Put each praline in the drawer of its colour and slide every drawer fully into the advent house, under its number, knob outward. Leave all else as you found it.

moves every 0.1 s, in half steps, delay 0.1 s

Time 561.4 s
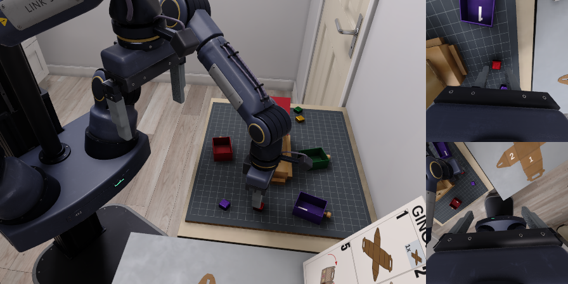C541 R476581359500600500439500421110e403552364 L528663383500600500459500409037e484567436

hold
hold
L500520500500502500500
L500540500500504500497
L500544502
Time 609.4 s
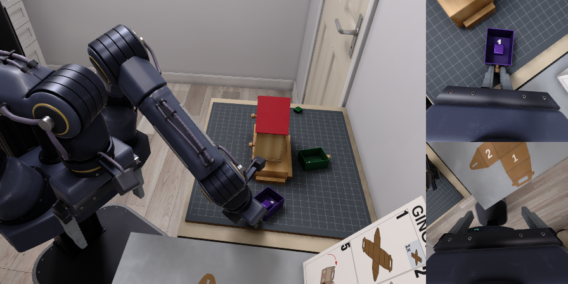C541 R458614334500600500439500421110e382548353 L525670376535588532567501426013e455573398

L498500502498500500496
L500500502498500500504
hold
L500494502500502500500
L498476502500504500500
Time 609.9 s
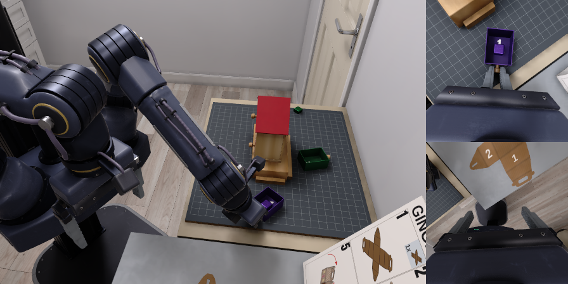C541 R458614334500600500439500421110e382548353 L525670376535588531567500426013e455573398

L493450503500512500500
L483424507500534500500
L473410514500556500500
L463408524500568500500
L456416535500572498500
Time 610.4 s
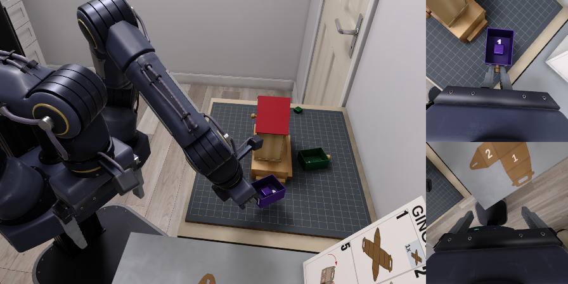C541 R458614334500600500439500421110e382548353 L521654377542588519542500409013e450561409

L446430556500568498500
L441442575502562500500
L442458594502550500500
L446474604500534500500
L452492616500520500500
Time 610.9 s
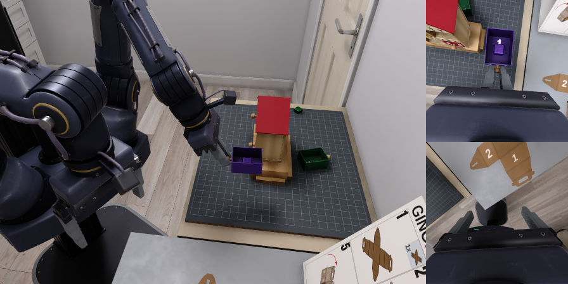C541 R458614334500600500439500421110e382548353 L505638398547588493485500401013e443544459

L466506620502508502500
L486520621502498500500
L507528613502492500500
L527526584502488500500
L538518553502490500500
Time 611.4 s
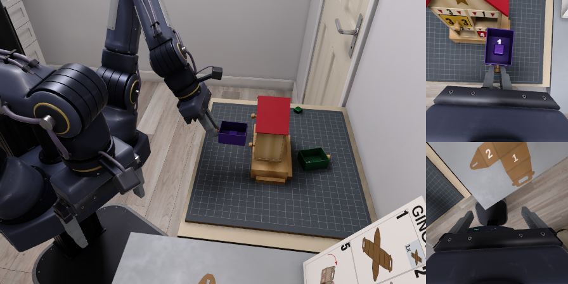C541 R458614334500600500439500421110e382548353 L502643424546588492483500401013e449552490

L529506523
hold
hold
hold
hold
hold
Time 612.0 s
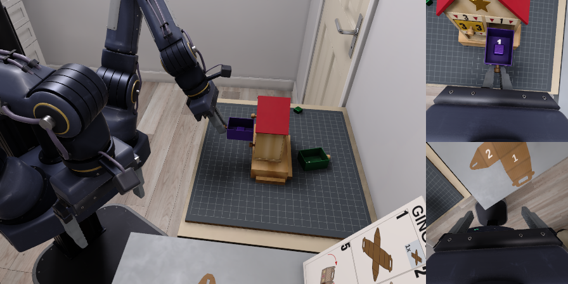C541 R458614334500600500439500421110e382548353 L507644428546588494486501401013e448552491

hold
L496498499
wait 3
L500498498
L504498499498498500500
L506498499
L508498499
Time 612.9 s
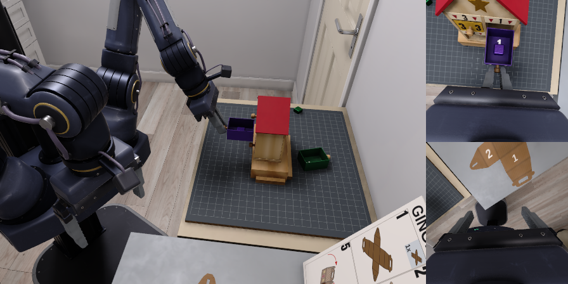C541 R458614334500600500439500421110e382548353 L507644428546588494487500401013e448552490

L511498498
L511498498
L508498499
L504498499
hold
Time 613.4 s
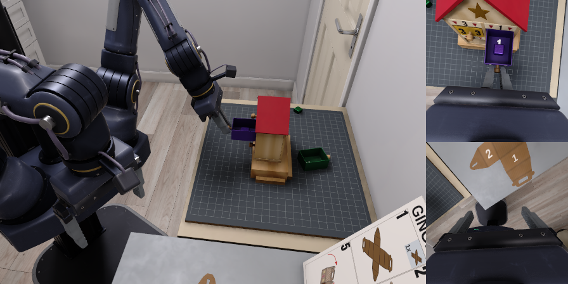C541 R458614334500600500439500421110e382548353 L510644427546588494487500401013e448551487

hold
L502498500
L517500497500502500500
L535500496
L546500493
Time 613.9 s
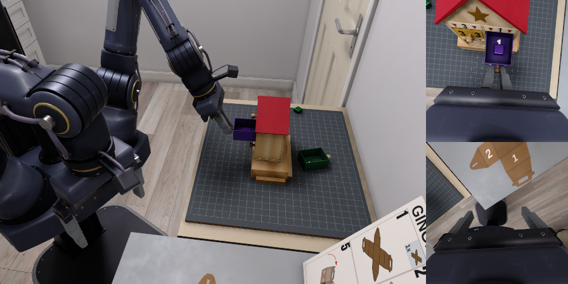C541 R458614334500600500439500421110e382548353 L513644427546588494487500401013e447548481

L548498494
L546498493
L541498495
L529498497
L514498498500500500510
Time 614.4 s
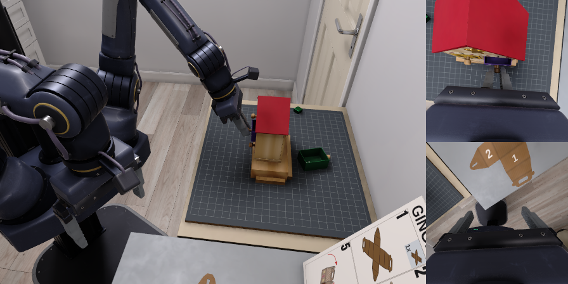C541 R458614334500600500439500421110e382548353 L525644425546589494487500401013e448546467

L506498499
hold
hold
hold
hold
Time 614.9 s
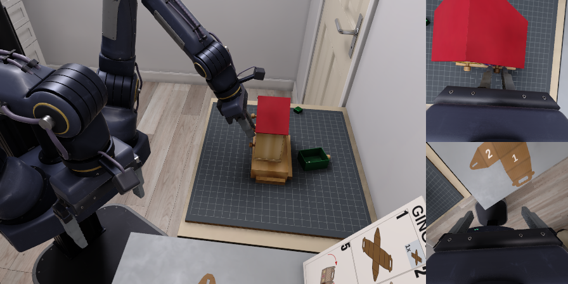C541 R458614334500600500439500421110e382548353 L526644425546589494487500401023e448546465

hold
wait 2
L468494507500498502500
L438492520501492504514
L423496548504472513500
L428504577507452521500
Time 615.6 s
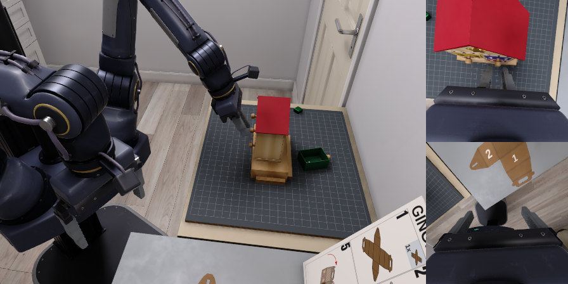C541 R458614334500600500439500421110e382548353 L520644427545589495489500401023e447546473

L445508598510436524500
L468506606513430518500
L499496613515424509500
L531488617514424498500
L563482610510434489500
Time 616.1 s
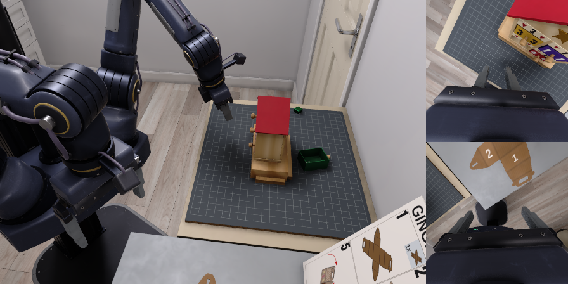C541 R458614334500600500439500421110e382548353 L511644453525594525547511413037e447549484

L583480595507448485500e508478404
L598482581503462482500e526484379
L610488571499472484500e551498379
L615504562496484489500e579518404
L615518552493496493500e595534439
